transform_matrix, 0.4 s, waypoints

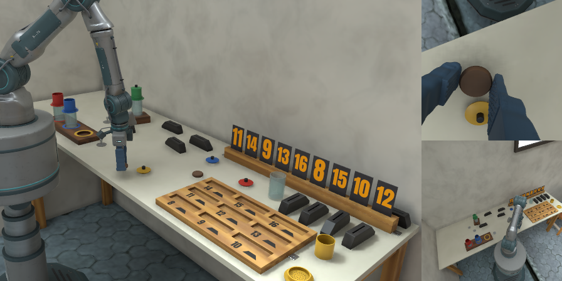R 350 -243 46, 7 12 -99, 50 86 14, 42. Base. Camera -262 -1631 740, 55 75 -37, 81 -58 3
matrix: -0.865 0.496 0.074 0.350 0.501 0.858 0.116 -0.243 -0.006 0.137 -0.991 0.046; gripper: 0.042
base: 0.000 0.000 0.000

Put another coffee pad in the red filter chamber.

matrix: -0.866 0.495 0.073 0.379 0.501 0.857 0.121 -0.098 -0.003 0.141 -0.990 0.108; gripper: 0.039
